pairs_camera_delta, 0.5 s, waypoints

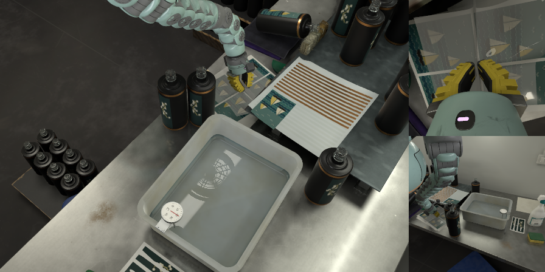R 132 -172 1322, 24 77 59, -80 51 -33, 4. Camera 1023, 0 -55 -83

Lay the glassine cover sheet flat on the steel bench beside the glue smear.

position x=-2 y=-10 z=-16 rotation rx=+0.0 ry=-0.1 rz=+0.1 grip=+2
